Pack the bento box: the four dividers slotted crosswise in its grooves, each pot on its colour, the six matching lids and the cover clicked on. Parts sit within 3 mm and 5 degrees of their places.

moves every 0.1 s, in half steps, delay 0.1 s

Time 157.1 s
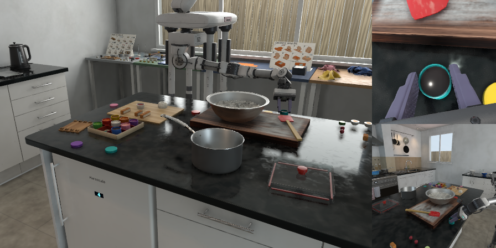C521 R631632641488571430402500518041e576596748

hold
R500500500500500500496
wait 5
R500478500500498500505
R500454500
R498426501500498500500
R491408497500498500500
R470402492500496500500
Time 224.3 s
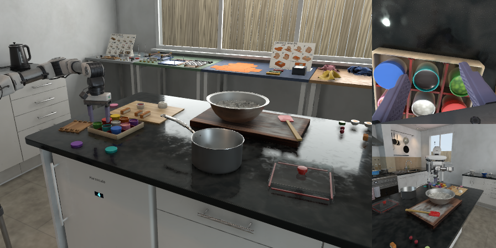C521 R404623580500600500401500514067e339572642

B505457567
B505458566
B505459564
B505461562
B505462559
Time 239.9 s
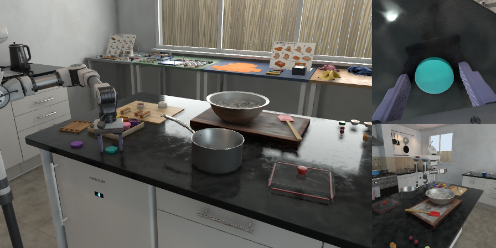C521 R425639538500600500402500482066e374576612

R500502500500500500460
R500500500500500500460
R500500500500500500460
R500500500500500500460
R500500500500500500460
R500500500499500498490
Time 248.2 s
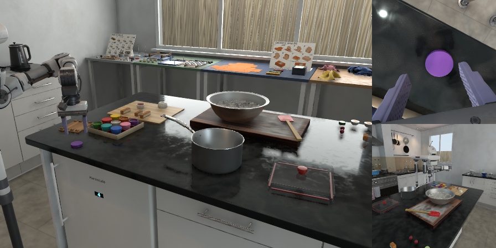C521 R386625548500600500402500482066e350566631

R500500500
hold
R499502502500502500500
R497518511
R496534522
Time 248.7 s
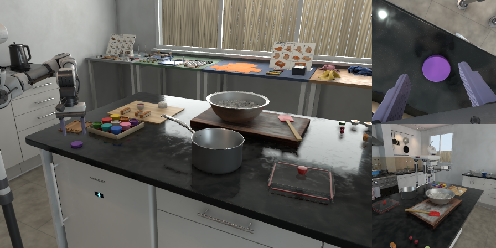C521 R385626547500600500402500483066e351566631

R496546520
R498548513
R498544507500502500500
R499534502
R500520500
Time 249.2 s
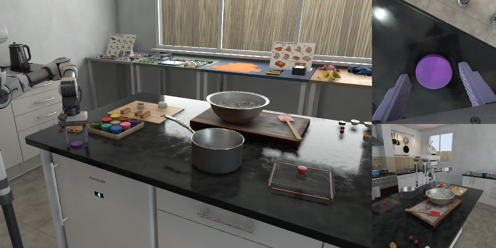C521 R385638551500600500401500483066e348571634

hold
hold
R500500500500500500460
R500500500500500500460
R500500500500500500460
R500500500500500500460
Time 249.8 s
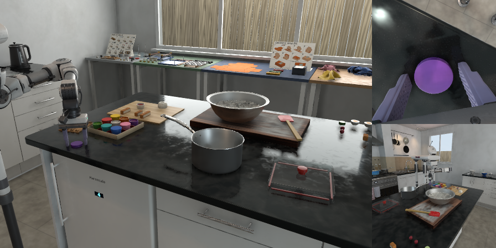C521 R385639551500600500401500483057e348573634

R500500500500500500490
R500500500500500500490
R500500500500500500490
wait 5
R500478500
R501456502502498499500
R506442506
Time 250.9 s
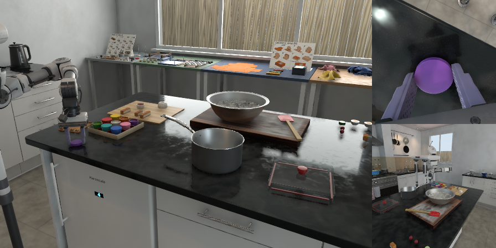C521 R385636551500600500401500483048e348572634

R515438516502498501500
R539446538502498501500
R562460558504498501500
R574474570504496501500
R579482574504496501500e497504503
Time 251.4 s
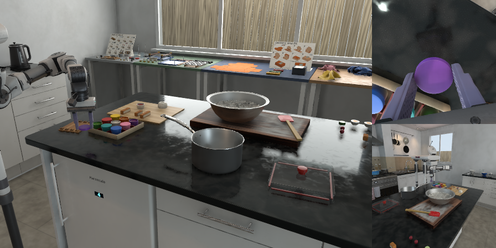C521 R395622560499600503402500481048e345565634

R582488577504498501500
R582492577504498501500
R580496578506496500500
R582500577506496498500
R582506577506496498500
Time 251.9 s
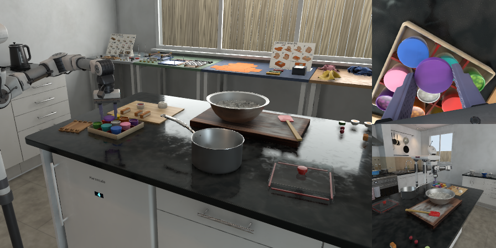C521 R417620581498600506402499478048e346566634

R582510575
R575514567504498501500
R564518560504498501500
R541524540
R522530518
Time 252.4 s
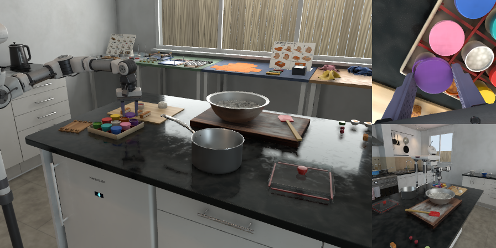C521 R436623599497600509403499475048e353568629

R508522506502500499500
hold
hold
hold
R502508499
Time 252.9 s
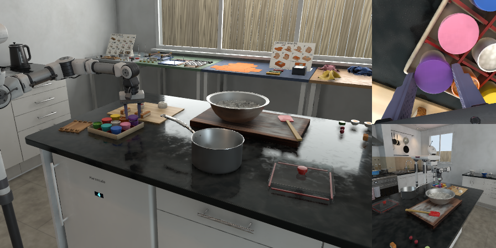C521 R437626600497599510403500476048e355570629

R502514499
R502516499
R500512500
R499506502
R497504505
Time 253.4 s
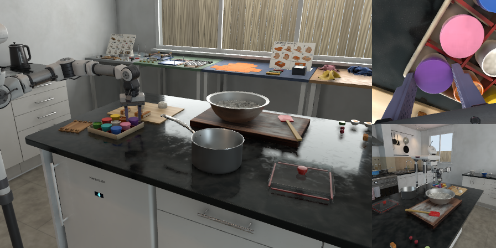C521 R438629601497599510403500476048e355571629

R497502505
R499504504
R499504504
R499504502
R499504502491500497500
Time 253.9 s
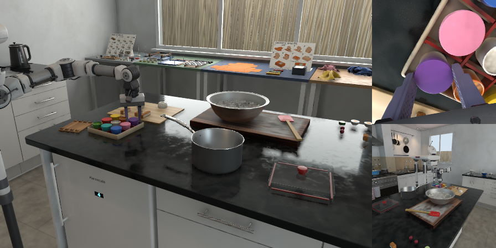C521 R437630602497599510403500476048e355572629

R500506500484500495500
R500512500484500496500
R500516500491500499500
R500524500
R500530500
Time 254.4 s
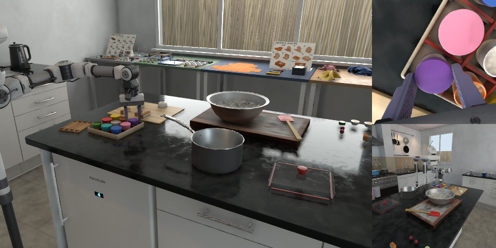C521 R437631602501600500403501475048e352575632

R501530502
hold
hold
R501520502
R500510500
R500500500
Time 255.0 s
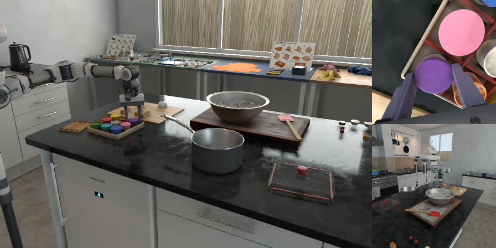C521 R437631602500600500403500475048e352575632

R498492501
hold
R500494500
hold
hold
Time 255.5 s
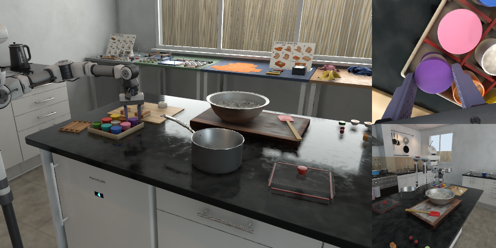C521 R437630602500600500403500475048e351574632

hold
R501502498
R503504495
R503506495
R501504498500500500518
R500502500
